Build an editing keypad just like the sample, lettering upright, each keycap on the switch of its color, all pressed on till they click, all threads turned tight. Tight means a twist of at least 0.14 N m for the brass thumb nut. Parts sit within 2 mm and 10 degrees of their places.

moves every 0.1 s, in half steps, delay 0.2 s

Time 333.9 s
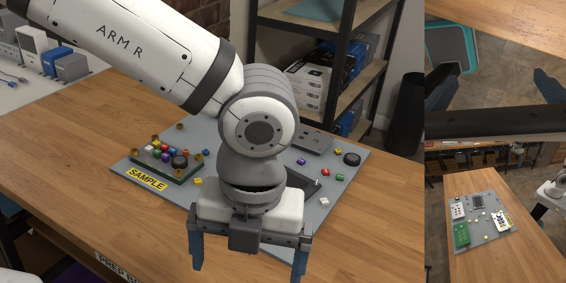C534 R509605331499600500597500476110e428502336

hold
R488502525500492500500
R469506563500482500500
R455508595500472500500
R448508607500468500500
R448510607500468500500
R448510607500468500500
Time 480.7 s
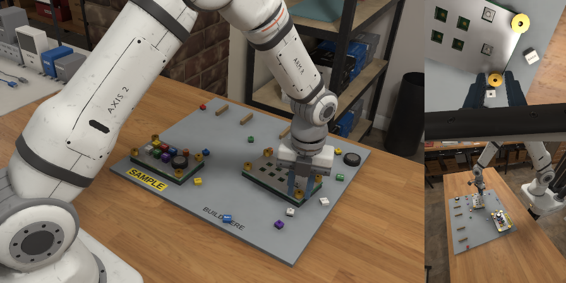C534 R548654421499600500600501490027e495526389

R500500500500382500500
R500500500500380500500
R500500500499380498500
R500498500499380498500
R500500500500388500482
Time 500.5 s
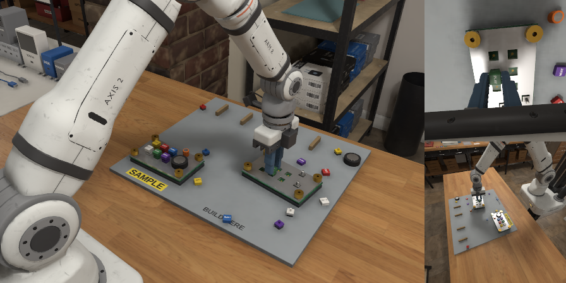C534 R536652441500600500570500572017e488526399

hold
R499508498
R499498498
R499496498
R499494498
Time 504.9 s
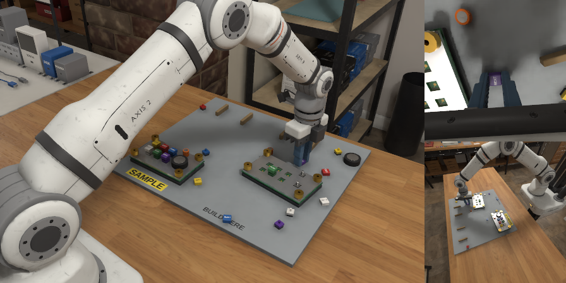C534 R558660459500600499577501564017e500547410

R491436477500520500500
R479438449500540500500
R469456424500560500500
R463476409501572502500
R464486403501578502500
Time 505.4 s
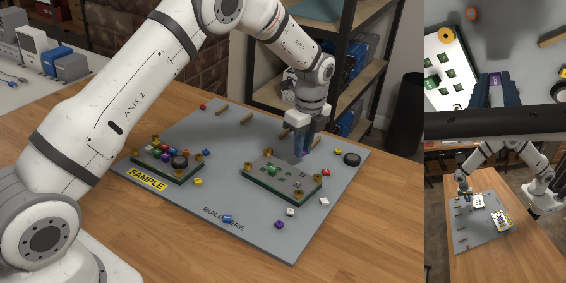C534 R556649454500600499585500552017e497538405

R463492402498578501500
R461492403498578501500
R461492403498580501500
R461492403500580500500
R463494402500578500500
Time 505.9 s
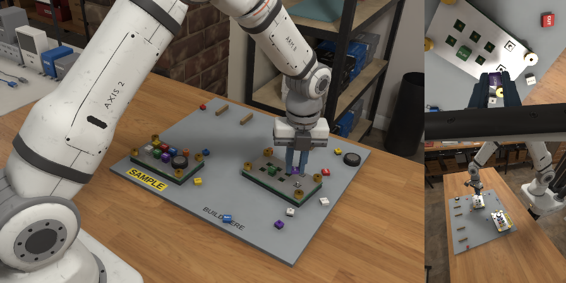C534 R545645427500600500598500480017e489521388

R463496406500574500500
R470508426500560503500
R479518449500542503500
R490518475498522501500
hold
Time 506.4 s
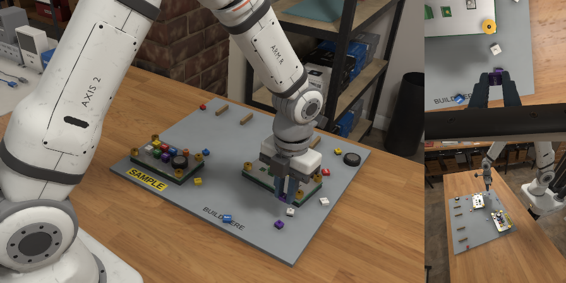C534 R536644407500600501571501429017e484514378

R499500498
hold
R500504500
R501520502
R500536503
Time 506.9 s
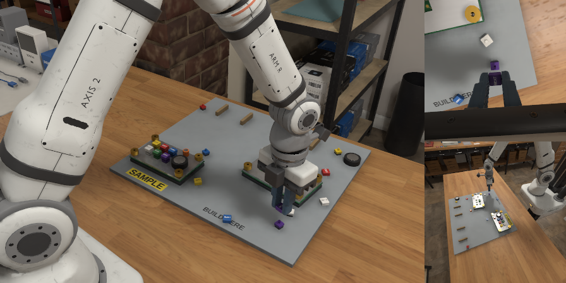C534 R535647403499600500563501423017e485514377

R500538503500502500500
R498528501
R500516500
R500510500
R500508500
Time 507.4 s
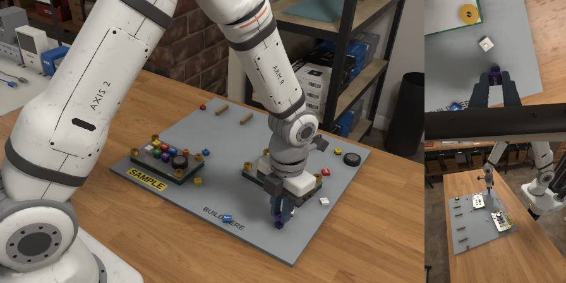C534 R535654404499600500563501422017e489518380

R500508500
R500510500
R500510500
R500514500
R500518500
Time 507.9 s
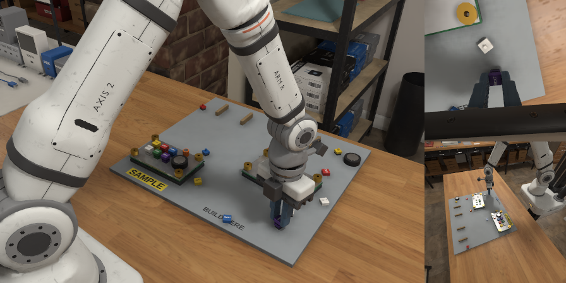C534 R535656404499600500563501422017e490519381

R500518500
hold
hold
R500506500
R499496498
R499492498
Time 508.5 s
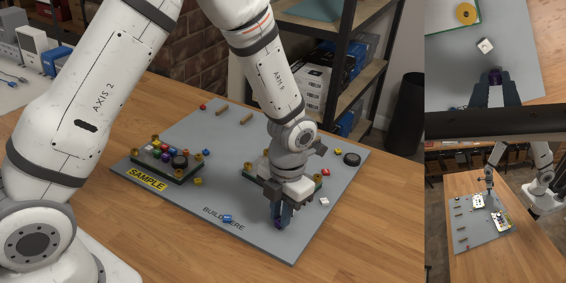C534 R535656404500600500563500422017e491519381

R498484501500502500500
R501456512500514500500
R506430525500530500500
R508430550500560500500
R511452571500586500500
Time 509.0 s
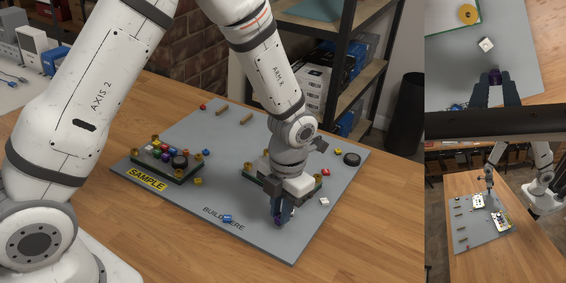C534 R535652404499600500560501420017e488517380

R514476583501602502500
R515488585503606500500
R516494582503606500500
R515498580502602499500
R511510568500588500500
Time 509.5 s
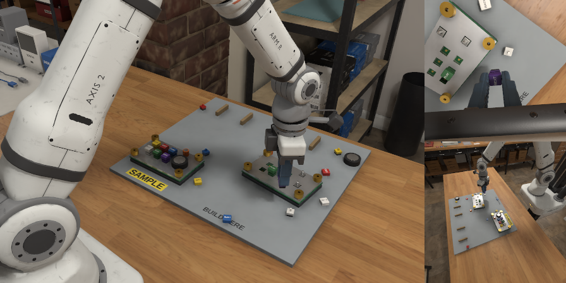C534 R538641421500600500491500400017e484516385

R508520550500566500500
R505518528503538500500
hold
hold
hold
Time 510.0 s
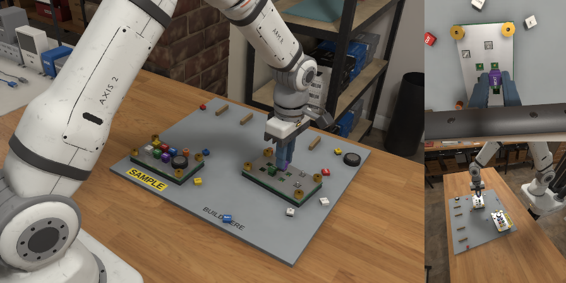C534 R541644437500600500431500427017e487523393

hold
R500516500
R499530498
R499534498
R502526499
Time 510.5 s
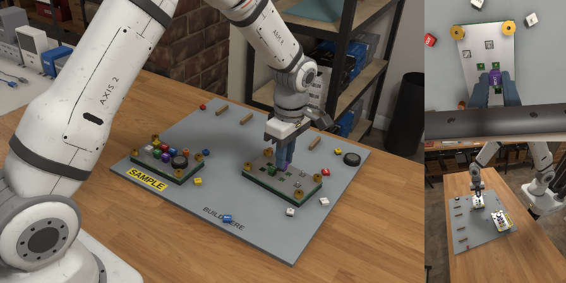C534 R541644437500600501430501428017e487523394

R500518500
R500512500
R500508500
R499508498
R500510500
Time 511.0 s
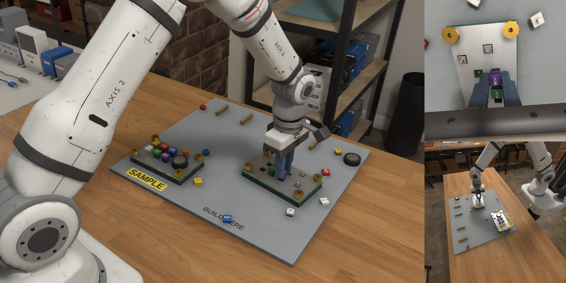C534 R541651437500600501431501428017e490526396

R500514500
R500518500
R500522500
R500522500
hold
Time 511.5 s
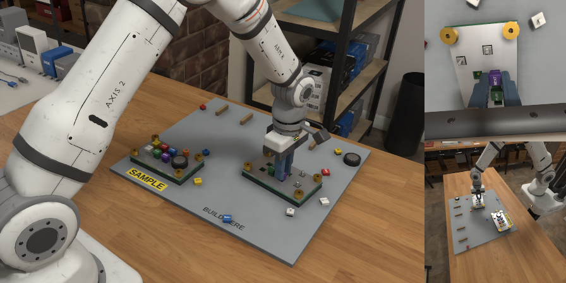C534 R541652437500600501431501428018e490527396

hold
R500508500
R500496500
R500494500
hold
hold
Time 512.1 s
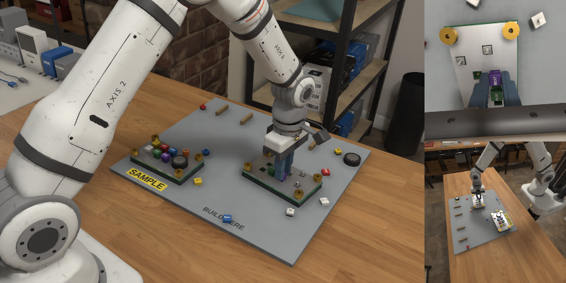C534 R541652437500600501431501428017e490526396

R500494500500500500510
R500494500500500500506
hold
hold
hold
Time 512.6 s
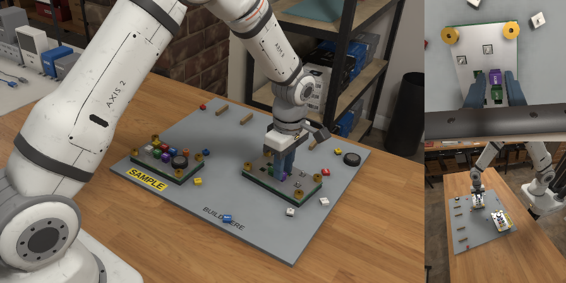C534 R541651437500600501431501428023e490526396

hold
R499490498
R504480502500496500506
R530474511500478500500
R559476522499456498500
R583488532499438498500
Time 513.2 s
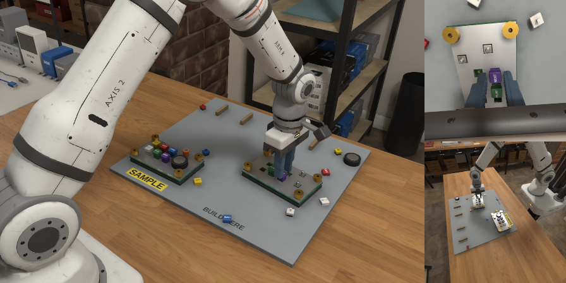C534 R542649437500600501432501426023e490526395

R591498536500430500500
R592504538500428500500
R587510534500432500500
R564526526500450500500
R540536516500470500500
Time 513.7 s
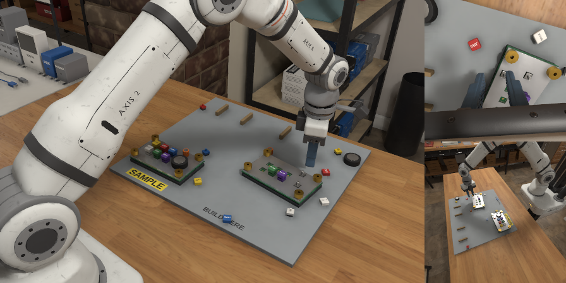C534 R563647445500600501482501402029e501539400

R517526507500486497500
R504510502500494497500
hold
hold
R500518500
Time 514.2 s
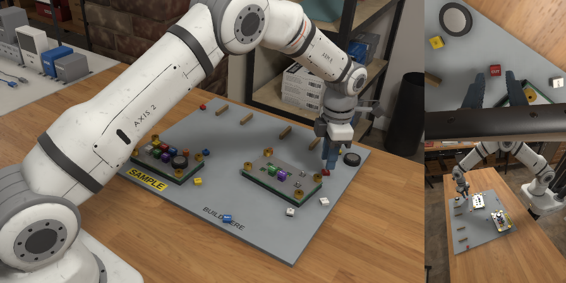C534 R571652448500600500503500400029e505546402

R500534500500502500500
R500536500
R502524499
R500514500
R500510500
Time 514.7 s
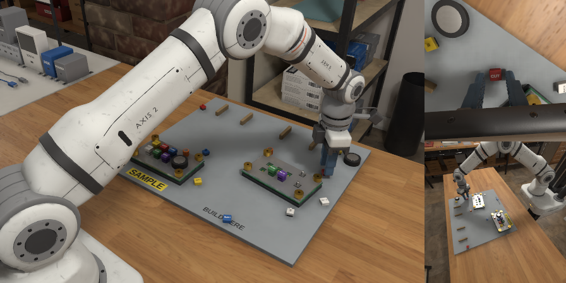C534 R571658448500600500502500400029e507549403

hold
hold
R499498498500500500478
hold
hold
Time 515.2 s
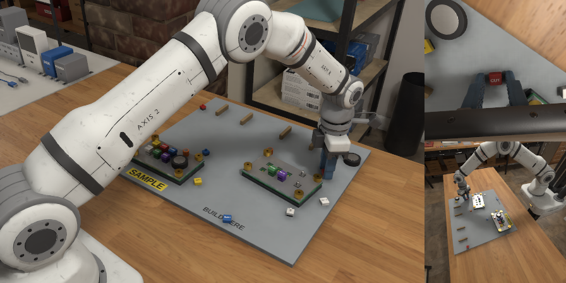C534 R571660448500600500502500400029e507550403

hold
hold
hold
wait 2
R500494500
R498484504
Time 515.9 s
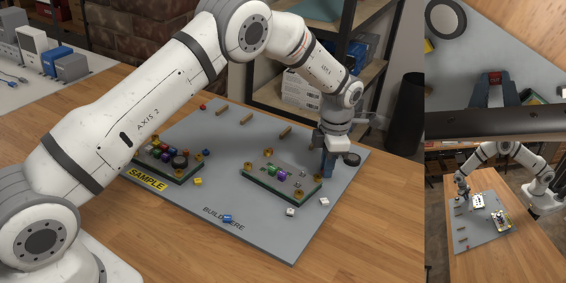C534 R571660448500600500502500400017e507550403

R486462515500496500500
R469446532500492500500
R447456554500488500500
R432476570500484500500
R424492580500482500500
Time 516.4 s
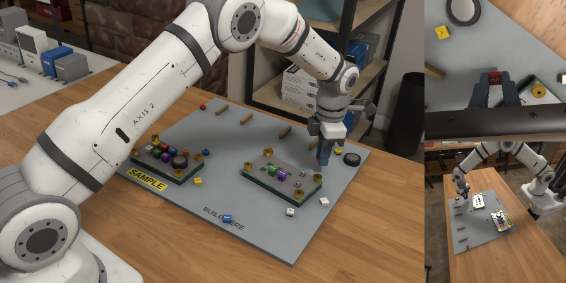C534 R567652452500600501505501400017e504546404

R423492581500482500500
R423492578501482502500
R423490578501482502500
R424492580501482502500
R423492581500482500500
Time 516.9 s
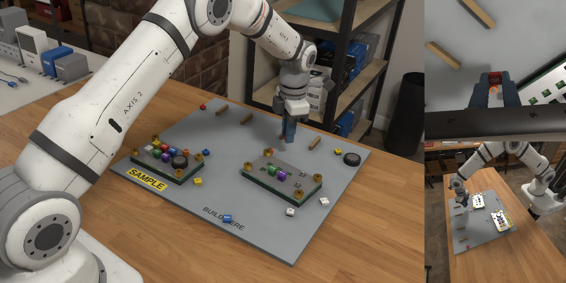C534 R546649475500600501523501403017e492544415

R424492580500482500500
R423490578500482500500
R423492578501482502500
R424492580501482502500
R424492580500482500500
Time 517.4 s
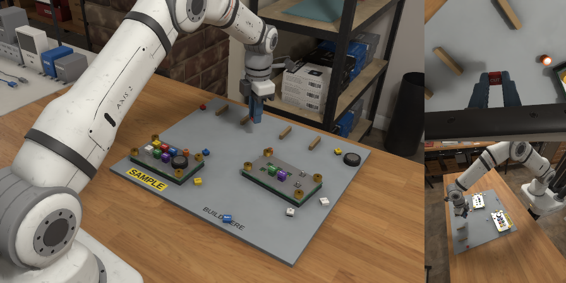C534 R528647493500600500537500407017e483546423

R423492578500482500500
R421492580500482500500
R424492580503482500500
R424492580503482500500
R426494576500484500500
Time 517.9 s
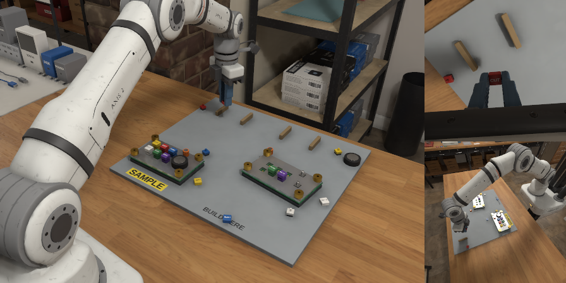C534 R509645514500600500551500414017e473554433

R440508561500488500500
R459520543500490500500
R481516521
R493506507
hold
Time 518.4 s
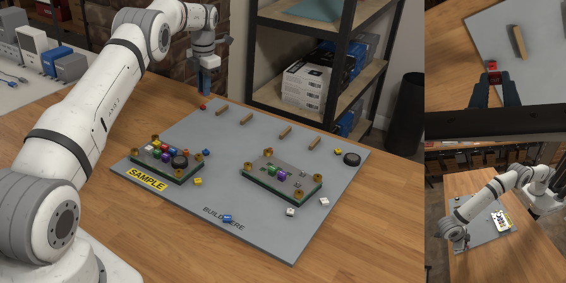C534 R494646530500600500561500421017e466568443

hold
hold
hold
R500520500
R500538500
R499542498
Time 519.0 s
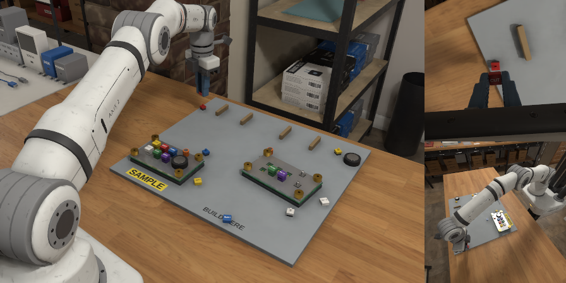C534 R494647530500600500561500421017e465570443

R499528498
R499516498
R500510500
R500508500
R500508500
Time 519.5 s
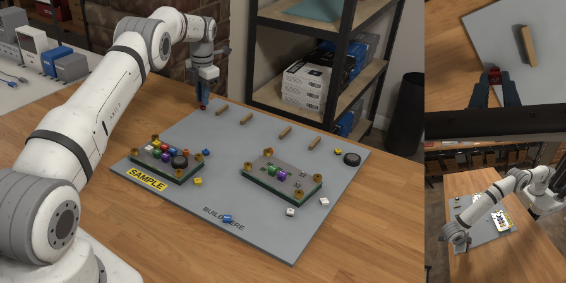C534 R494655530500600500561500421017e465573444

R500510500
R500514500
R500520500
R500524500
hold
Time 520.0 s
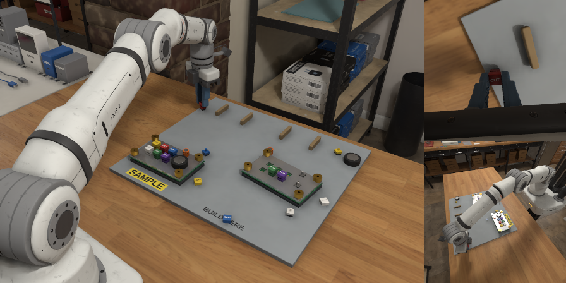C534 R494656530500600501561501421017e465574445

R500524500
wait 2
R499510498
R499498498
R499492498
R500484497
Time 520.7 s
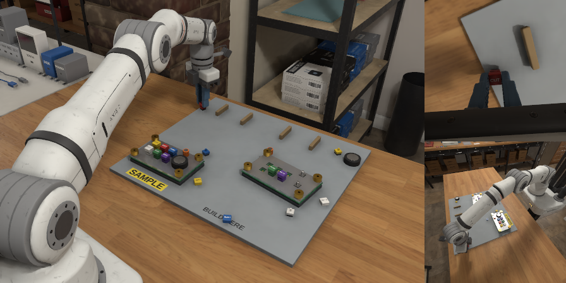C534 R494656530500600501561501421017e465574444

R506456491
R512432479
R525430456
R538450429500496500500
R550474414
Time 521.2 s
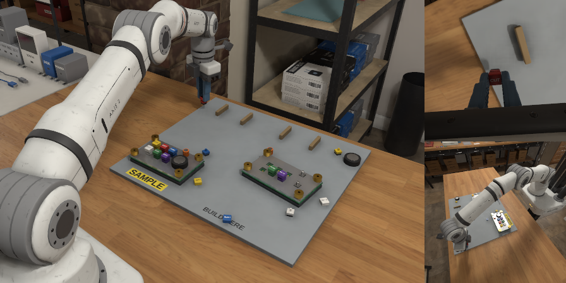C534 R496646527500600500561501421017e466563441

R554488406500496500500
R554496403500496500500
R554496403498494501500
R555496405497494500500
R554498406499494498500
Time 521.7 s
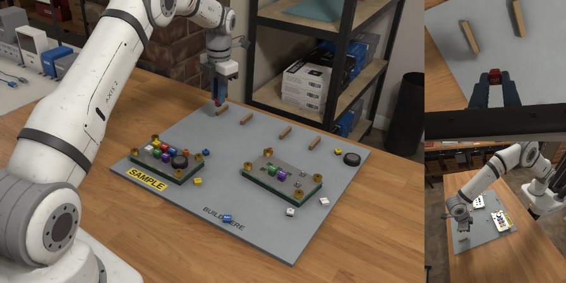C534 R507642507499600501563501423017e471545429

R553498404
R554496403500496500500
R555496405498494501500
R555496405
R555496405499496498500
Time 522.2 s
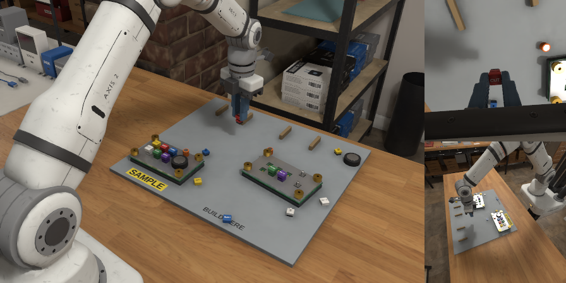C534 R522641480499600501567501426017e478532413

R554496403499496498500
R553496404499494498500
R551500408
R542512427500496500500
R530522449
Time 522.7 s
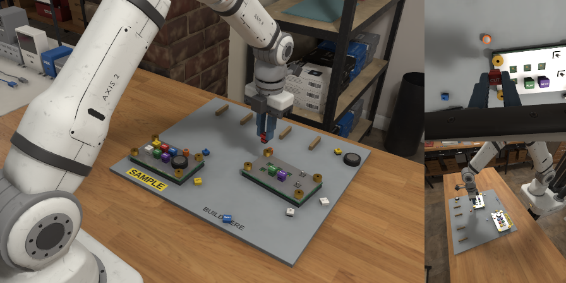C534 R534640458499600501570501429017e483526403

R514518475
R504508492
hold
hold
R501516502
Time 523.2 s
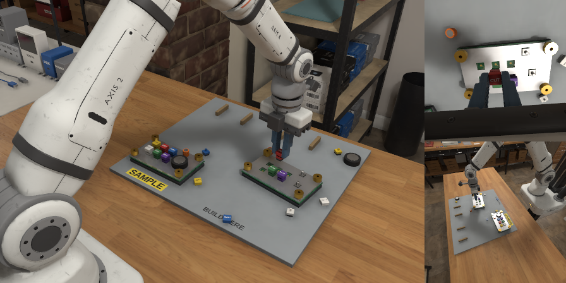C534 R541643446499600501572501430017e487526398

R501530502
R500534500
R500526500
R499516498
R500512500
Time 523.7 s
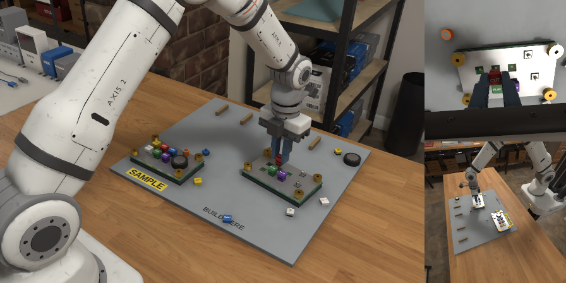C534 R541648447499600501572501430017e489528400

R500510500
R500508500
R500510500
R500512500
R500518500
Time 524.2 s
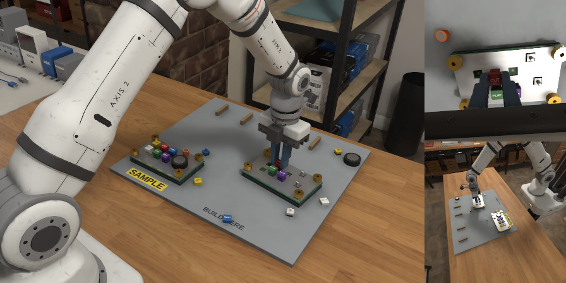C534 R541652446499600501571501430017e490530401

R500522500
R500522500
hold
hold
R500508500
R500496500
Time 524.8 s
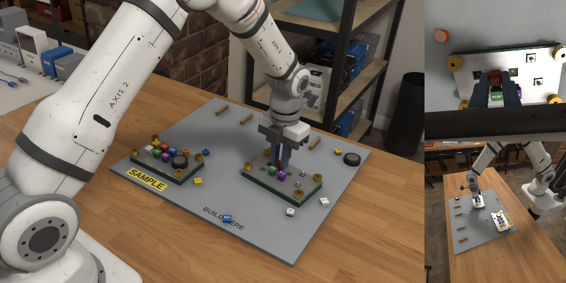C534 R541652446500600501572501430017e490530401

R500494500
hold
hold
R500494500500500500510
R500494500500500500506
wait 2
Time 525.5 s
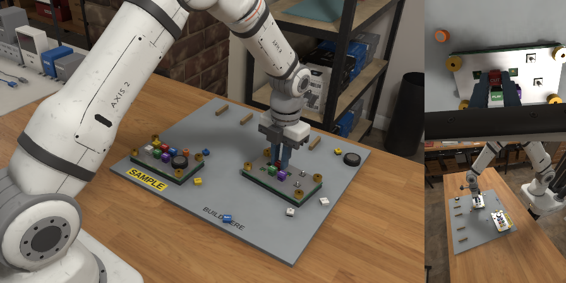C534 R541652447499600501571501430017e490530401

R499500498
hold
hold
R500490500
R497480495500500500514
